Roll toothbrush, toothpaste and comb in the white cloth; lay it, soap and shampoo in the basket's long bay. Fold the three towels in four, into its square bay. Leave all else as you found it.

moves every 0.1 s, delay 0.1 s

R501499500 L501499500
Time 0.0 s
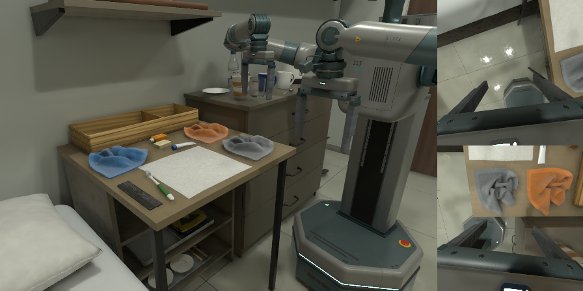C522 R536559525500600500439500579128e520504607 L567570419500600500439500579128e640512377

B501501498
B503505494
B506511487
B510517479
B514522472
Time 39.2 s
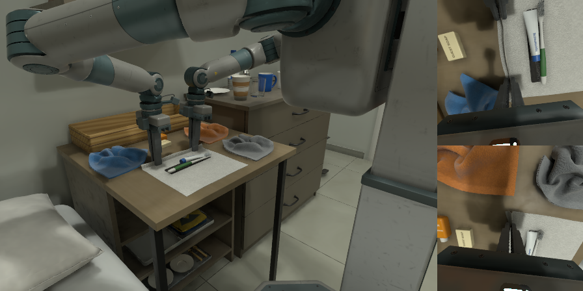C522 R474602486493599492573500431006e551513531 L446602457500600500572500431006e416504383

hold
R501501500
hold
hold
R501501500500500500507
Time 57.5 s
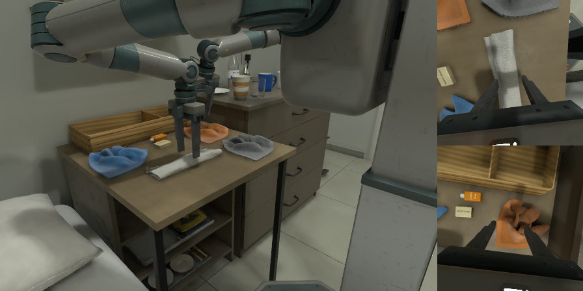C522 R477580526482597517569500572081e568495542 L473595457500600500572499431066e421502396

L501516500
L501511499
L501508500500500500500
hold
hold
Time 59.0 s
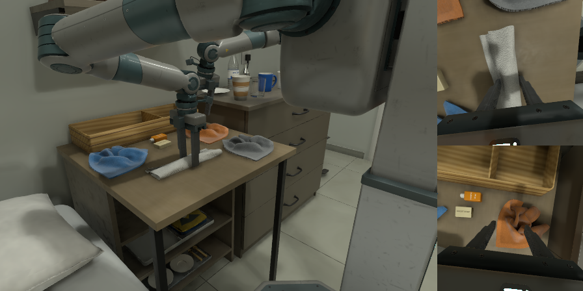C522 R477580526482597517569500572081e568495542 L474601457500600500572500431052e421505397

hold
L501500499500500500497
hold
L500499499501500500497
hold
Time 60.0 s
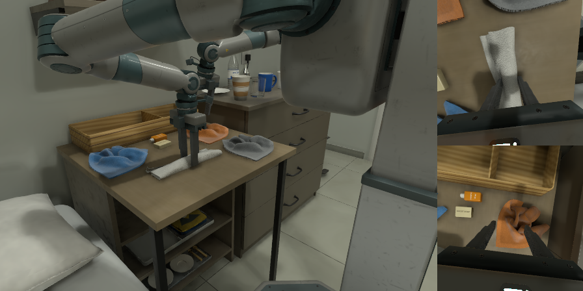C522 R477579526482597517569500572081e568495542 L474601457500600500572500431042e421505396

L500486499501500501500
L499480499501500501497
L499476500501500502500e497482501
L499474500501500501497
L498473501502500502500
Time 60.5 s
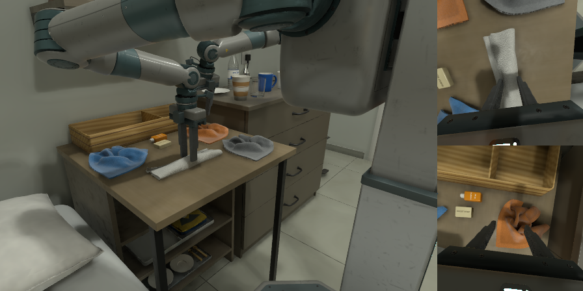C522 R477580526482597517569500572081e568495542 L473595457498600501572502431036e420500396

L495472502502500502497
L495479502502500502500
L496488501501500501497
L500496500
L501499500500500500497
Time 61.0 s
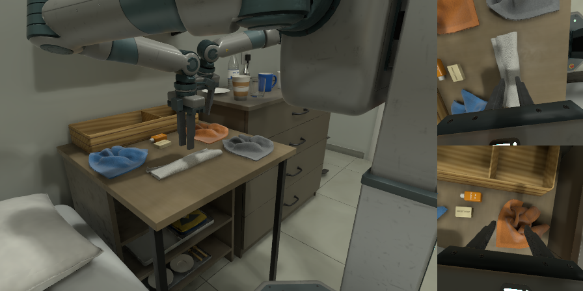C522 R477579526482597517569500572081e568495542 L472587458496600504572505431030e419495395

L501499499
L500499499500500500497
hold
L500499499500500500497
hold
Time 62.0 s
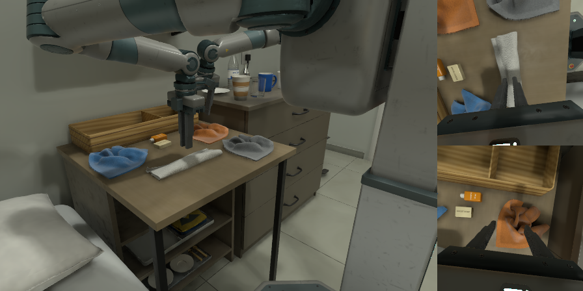C522 R477580526482597517569500572081e568495542 L472587458496600504572505431015e419495395

hold
L500499499500500500497
hold
L501499499500500500497
hold
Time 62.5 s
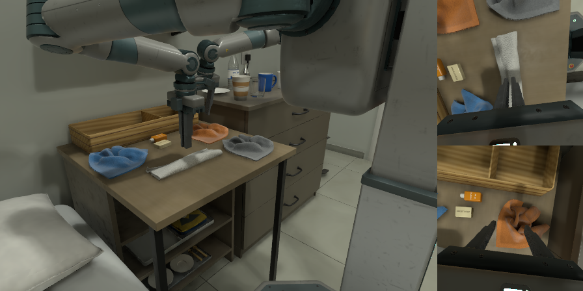C522 R477579526482597517569500572081e568495542 L471587458497600503572505431000e419495395

L501499499500500500539
L502500498
L504502497499500499533
L505505497498500498500
L505507497498500498509
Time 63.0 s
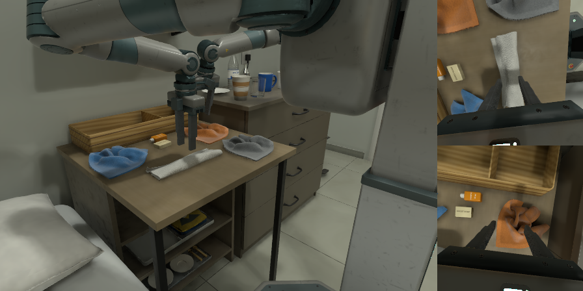C522 R477579526482597517569500572081e568495542 L472587457497600503572504431047e419496395

L504509497498500498500
L503511497498500498500
L502515498
L502518499
L502521499
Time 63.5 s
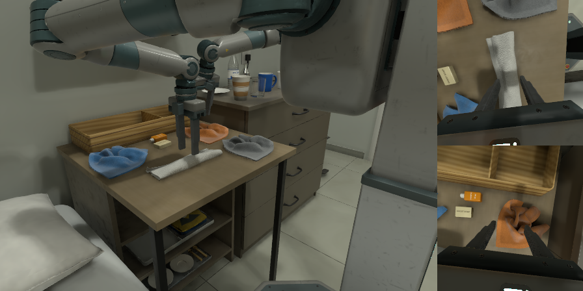C522 R477579526482597517569500572081e568495542 L473592457500600500572500431056e420500396

L502521499500500500497
L501518499
L501514499
L501511499
L501509499
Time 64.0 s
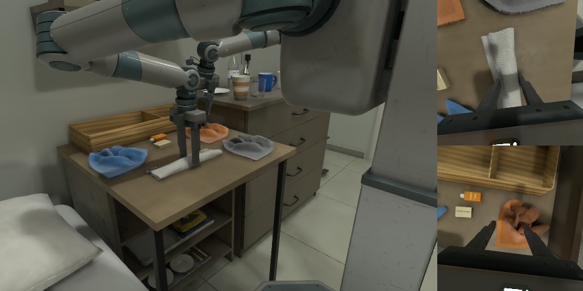C522 R477580526482597517569500572081e568495542 L474600457500600500572500431053e421505396

L501507499
hold
L500502499
hold
hold
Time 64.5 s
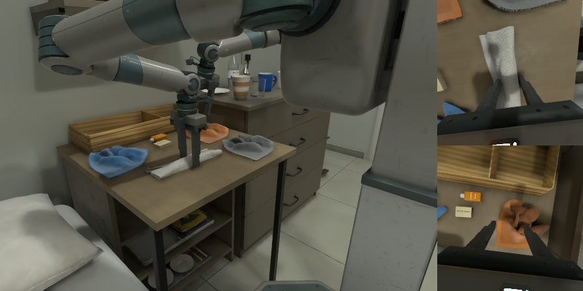C522 R477579526482597517569500572081e568495542 L474602457500600500572500431053e422506396

hold
L499502500500500500497
L498502501
L498502501500500500497
hold
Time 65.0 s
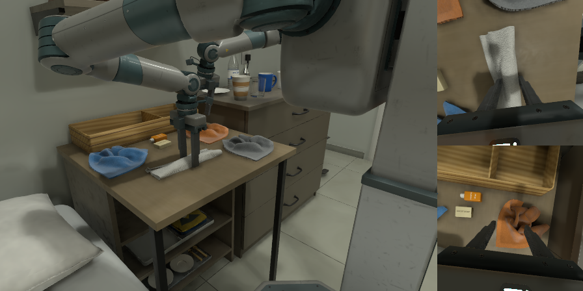C522 R477579526482597517569500572081e568495542 L473602457499600500572501431047e422506396

L499502500500500499497
hold
L500502499500499499497
hold
L501502498499500500497
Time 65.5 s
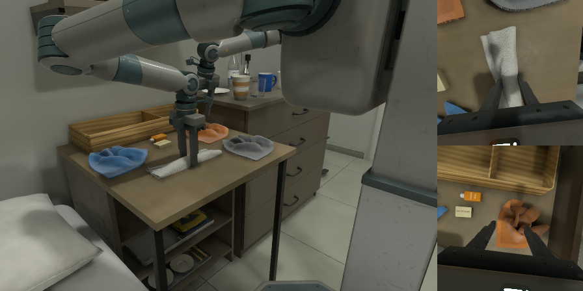C522 R477579526482597517569500572081e568495542 L473602458500600501572501431043e421506396

L501502498499500500500
hold
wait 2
L500499498
L500495498
L500491498
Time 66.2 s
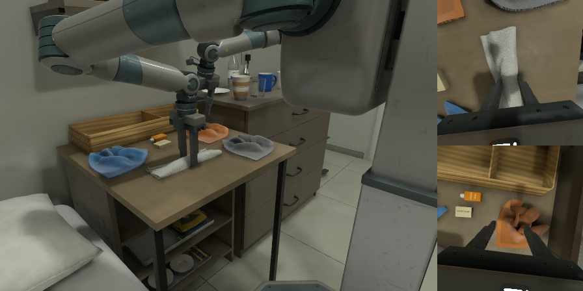C522 R477579526482597517569500572081e568495542 L473602458500600500572501431043e422506396

L501487499
L501483500501500501500e498488501
L500481500e498487501
L498478501502500502500e497484500
L497477501502500502500
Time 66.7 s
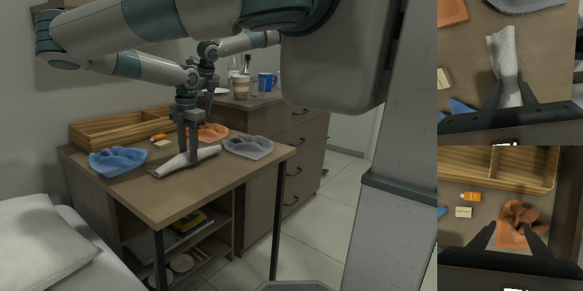C522 R477579526482597517569500572081e568495542 L473596458499600501573501431043e421501396

L496475502502500502500
L495475502502500502500
L492475504502500503500
L489475506503500503500
L485474509503500504500
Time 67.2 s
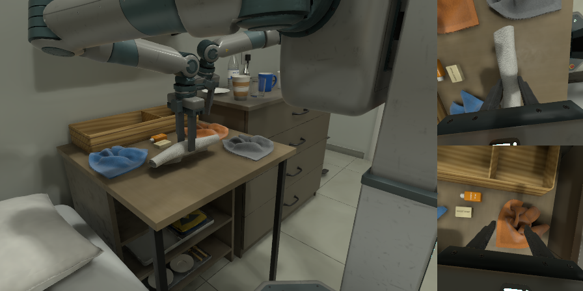C522 R477579526482597517569500572081e568495542 L471588459496600504572505431042e419496396

L481474511504500504500
L477474513504500504500
L475475514503500503500
L481481511502500502500
hold
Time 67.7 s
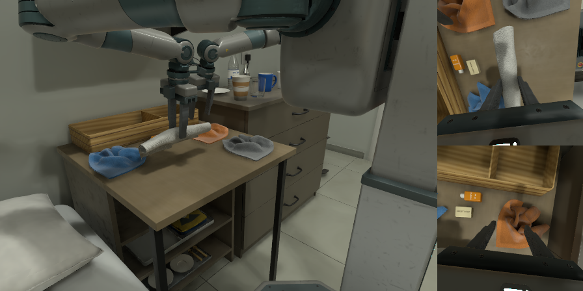C522 R477579526482597517569500572081e568495542 L463577464491599509572512432042e418489393

L497496501501500501500
hold
hold
hold
hold
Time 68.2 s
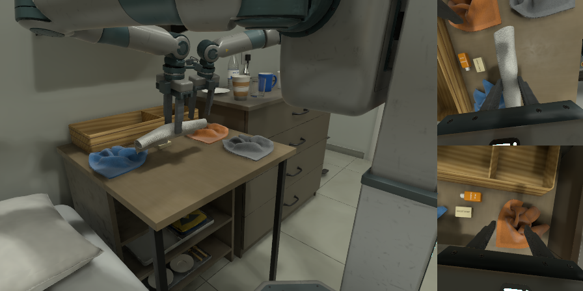C522 R477580526482597517569500572081e568495542 L460575465490599510572514432042e418487393

hold
L501500499500500500497
hold
L500500499500500500497
hold
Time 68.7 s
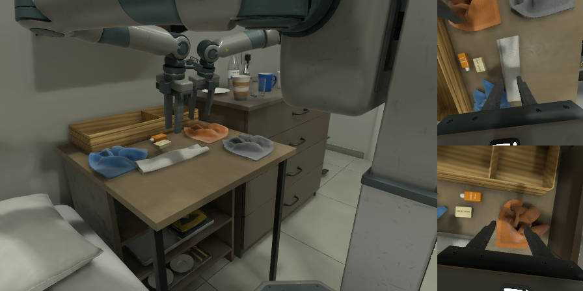C522 R477579526482597517569500572081e568495542 L460575465490599510572514432035e418487393

L500499499500500500497
hold
L501499499500500500497
hold
L501499499500500500497
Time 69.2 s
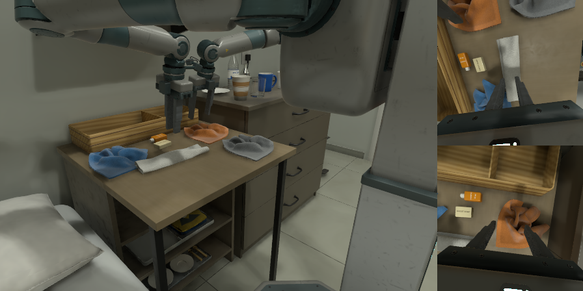C522 R477580526482597517569500572081e568495542 L460575465490599510572514432028e418487393

hold
L500499499500500500497
hold
L500499499500500500497
hold
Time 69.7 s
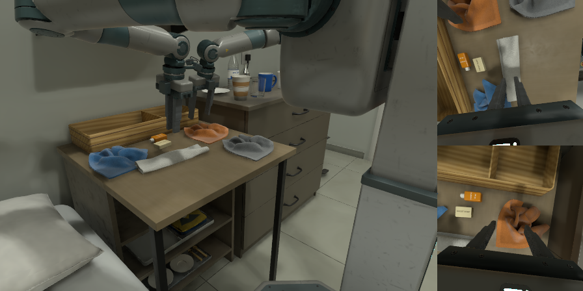C522 R477580526482597517569500572081e568495542 L460575465490599509572514432022e418487393

L501499499500500500497
hold
L501499500500500500497
hold
L500499500500500500497
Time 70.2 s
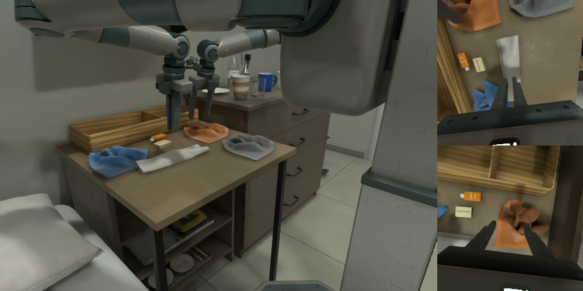C522 R477579526482597517569500572081e568495542 L460575465490599509572514432013e418487393

L500500499
L500500499501500500497
hold
L501499499500500500497
L501504498499500500509
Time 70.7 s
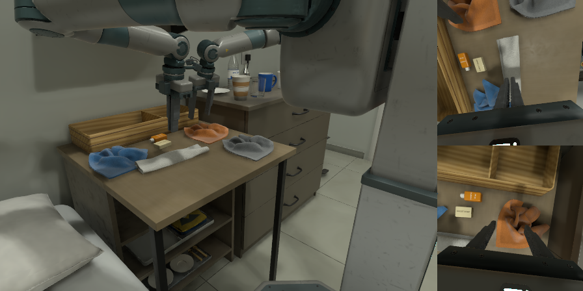C522 R477580526482597517569500572081e568495542 L460575465490599510572514432000e418488392

L501513498498501498500
L500523497497502497519
L499527497496503496500
L500527497496503496515
L500525497496503496500
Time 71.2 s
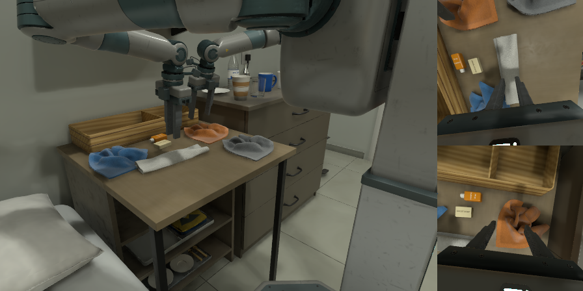C522 R477579526482597517569500572081e568495542 L460581465493600507571510430029e418491393

L501524497496503496514
L500522498496503496500
L500521499497502497500
L500521499498501498500
L501520499
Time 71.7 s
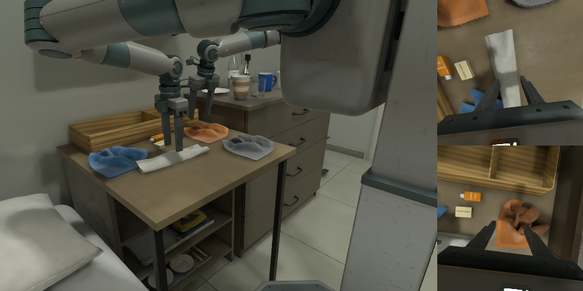C522 R477579526482597517569500572081e568495542 L460592464500600500568501427058e419499394

L501519499e503511503
L501516499e503508504
L500512499
L501512499500500500497
hold
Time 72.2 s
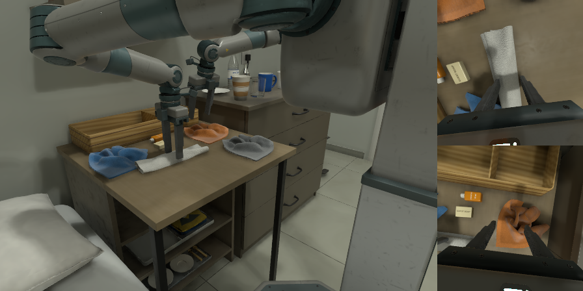C522 R477579526482597517569500572081e568495542 L460597464499600501568501427057e420501395

L501510499499501499497
L501510498
L501510497498500498497
L501510497498500498500
L501510496498500498497
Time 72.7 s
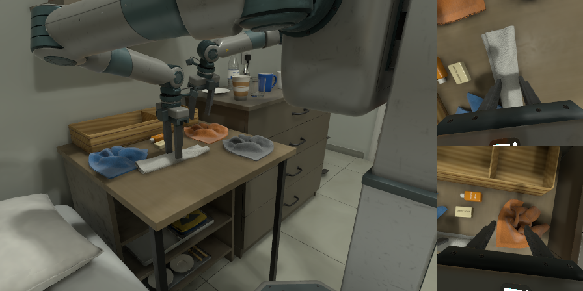C522 R477580526482597517569500572081e568496542 L459598465498600502568503427048e420501395

hold
L502510495498500498497
hold
L502510495497500498497
hold
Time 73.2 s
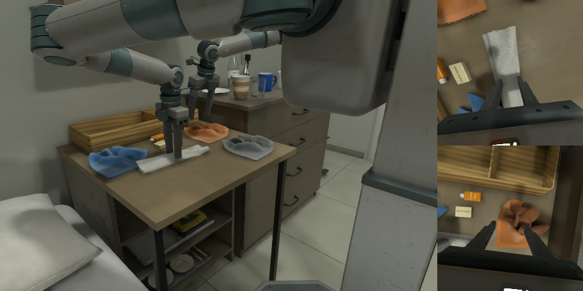C522 R477579526482597517569500572081e568496542 L459598465498600502568503427043e420501395

L502510495497500498497
hold
L502510494498500497497
hold
L502511494498500497497
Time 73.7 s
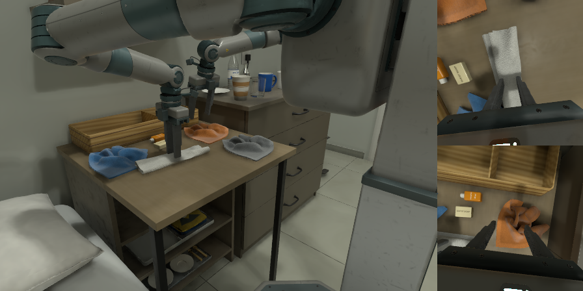C522 R477579526482597517569500572081e568496542 L459598465498600502568503426035e420501395

hold
L501511495497500498497
hold
L500510496498500499497
hold
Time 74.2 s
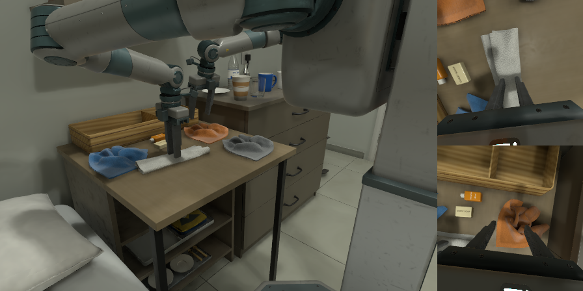C522 R477579526482597517569500572081e568496542 L460598465499600502568502426029e420502395

L500510496498499499497
hold
L501510496498500498497
hold
L501510495498500498497
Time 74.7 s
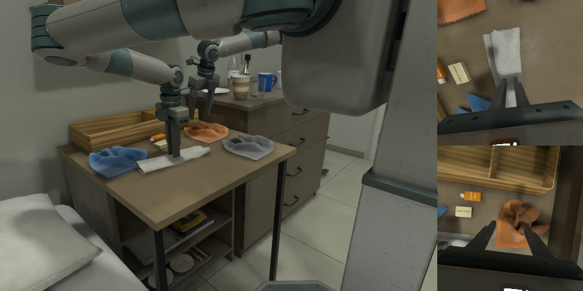C522 R477579526482597517569500572081e568496542 L459598465498600502568502427020e420501395

hold
L501510496498500498497
hold
L502510498499500498497
hold
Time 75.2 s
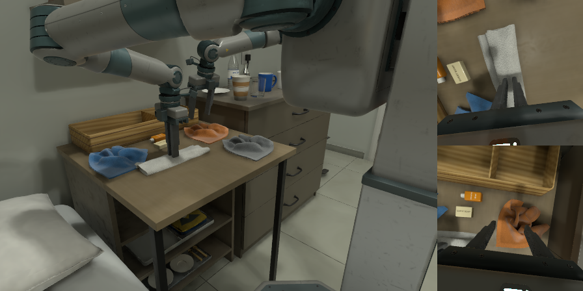C522 R477579526482597517569500572081e568496542 L459598464499600501568501427014e420501395

L503510497499500499497
hold
L503510497499500499497
hold
hold
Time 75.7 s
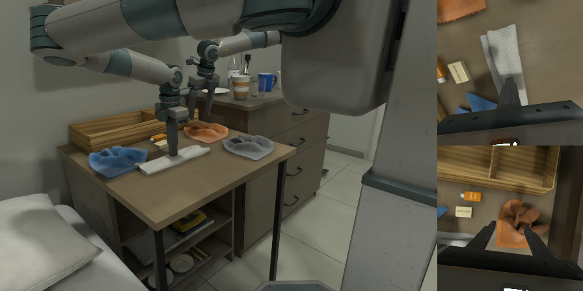C522 R477579526482597517569500572081e568496542 L459598464498600501568502427000e420502395

hold
L502500498
L502490498
L501482498
L500475498500500499520
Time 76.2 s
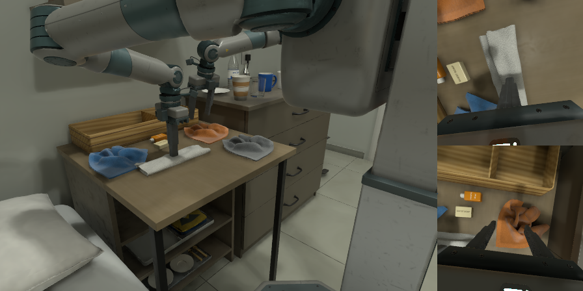C522 R477580526482597517569500572081e568496542 L460597464499600500568501427000e420501395

L497474494
L492478488500500500536
L484482480
L478485474499500500520e489487472
L474488469e488487466
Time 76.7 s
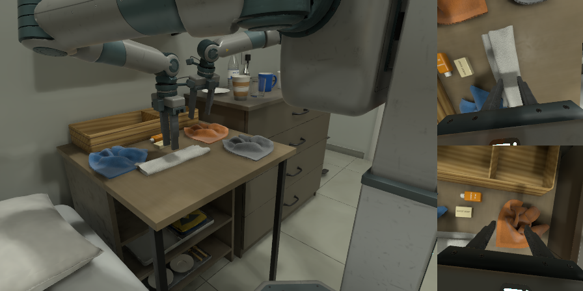C522 R477579526482597517569500572081e568495542 L456588460500600501568501427054e416495387

L473491467500500499515
L475494468500500500500
L478497470500500500515
L479499472
L481500474
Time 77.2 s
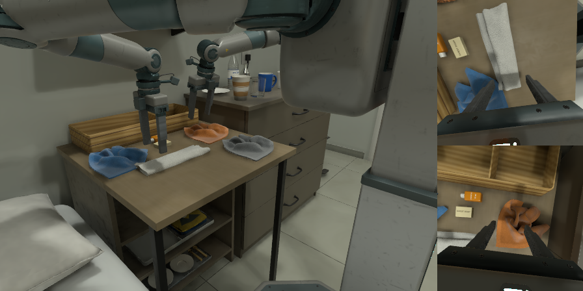C522 R477579526482597517569500572081e568495542 L447585449500600500568500427089e413492375

L487500481
hold
L499499496
hold
hold
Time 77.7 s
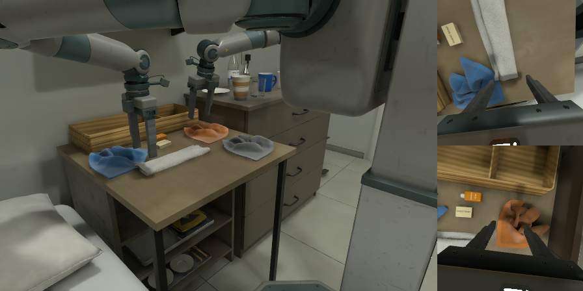C522 R477579526482597517569500572081e568495542 L441585442500600500568500427089e411492366

hold
L516500517
L530501534500498500497e508504545
L541503546e513507561
L541505547500497500500e516508561
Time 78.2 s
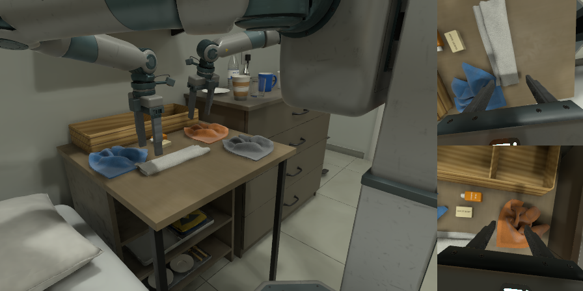C522 R477579526483597517569500572081e568495542 L448585450500600500569500428086e413492377

L538507542500497500497
L533507535501497500500
L526509528501497500500
L520510521
L515514515
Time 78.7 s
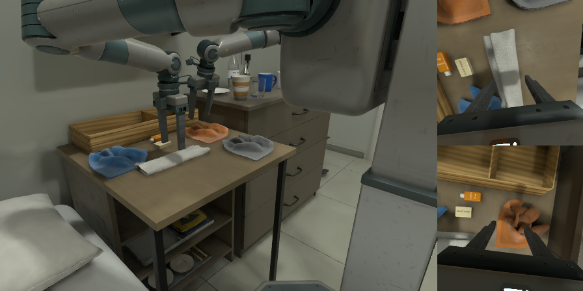C522 R477579526482597517569500572081e568495542 L460588464500600500572500430083e418496393

L511517510500499500500
L507520507
L505521504
L503520502
L501517500
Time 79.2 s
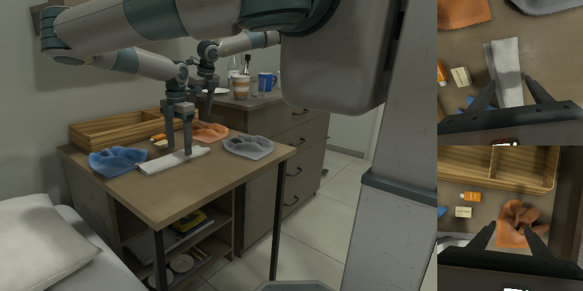C522 R477579526482597517569500572081e568495542 L464596468500600499573500431083e422501399

L501514499
L501511499
L501507499
hold
hold
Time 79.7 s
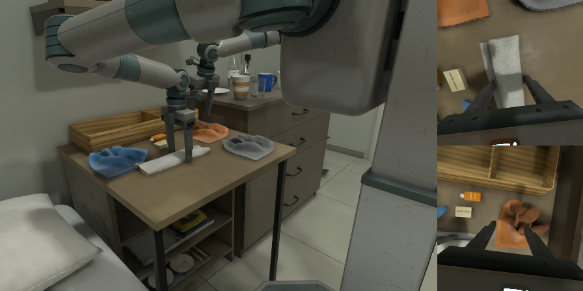C522 R477579526482597517569500572081e568495542 L464602468500600500573500431083e423505400

hold
L500499499501500500497
hold
L501499499
L501499499500500500497
hold
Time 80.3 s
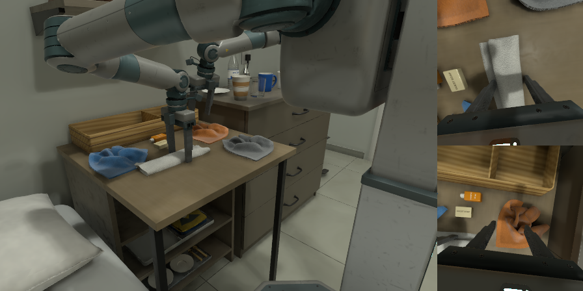C522 R477579526482597517569500572081e568495542 L464602468500600500573500431077e423506399

hold
hold
L500499499500500500497
L501499499
L501499499500500500497
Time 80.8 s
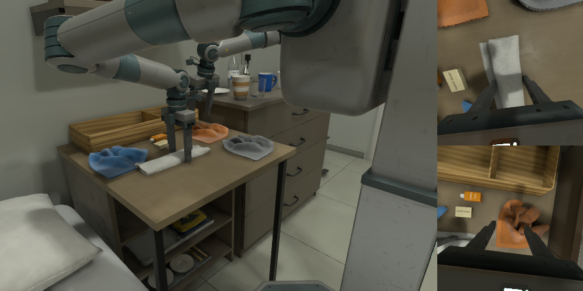C522 R477580526482597517569500572081e568495542 L464602468500600500573500431074e423506399

hold
L501499499500500500497
hold
L501499499500500500497
hold
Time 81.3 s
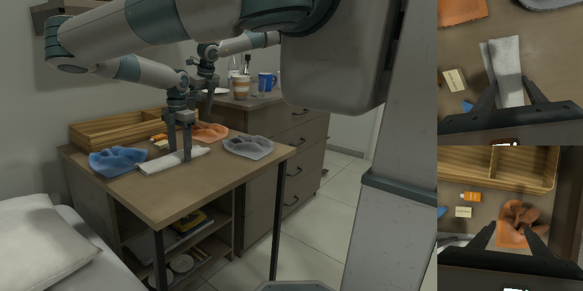C522 R477580526482597517569500572081e568495542 L465602468500600500573500431066e423506400

L501500499500500500497
Le501498503
hold
L500500499
hold
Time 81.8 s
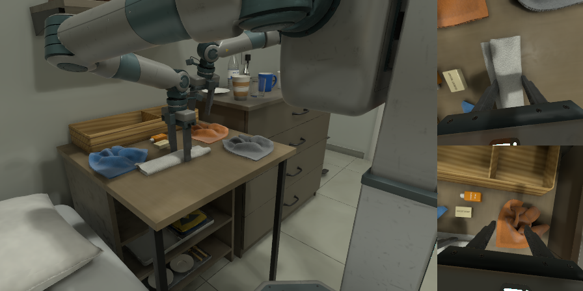C522 R477580526482597517569500572081e568495542 L465602468500600500573500431064e423505400

hold
hold
hold
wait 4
R503499497499505500497 L505499494
R505500495497511501500 L510499489
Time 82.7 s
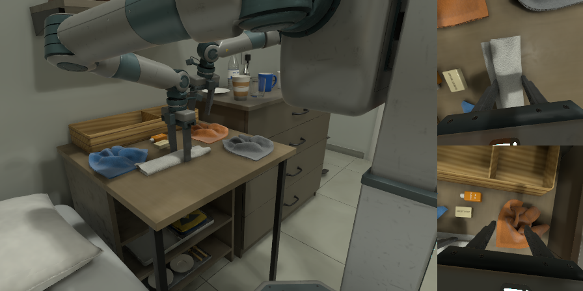C522 R477579526482597517569500572079e568495542 L465602468500600500573500431064e423505400

R506500493496515501500 L514499486
R507501493496516501496 L514500486
R507500493496516501500 L512499489500500500497
R507501493496516500500 L510499490
R507500493496517500500 L507499493
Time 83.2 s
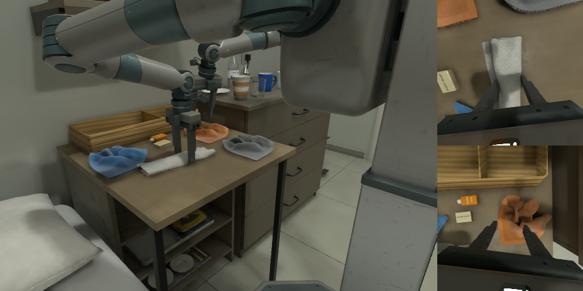C522 R480580524484598515582505556074e569497542 L469602463500600500573500431060e422505399

R507501492496517500496 L505499495500500500516
R507501492496517501500
R507501493496516501500 L502499498
R505500496497511501500
hold
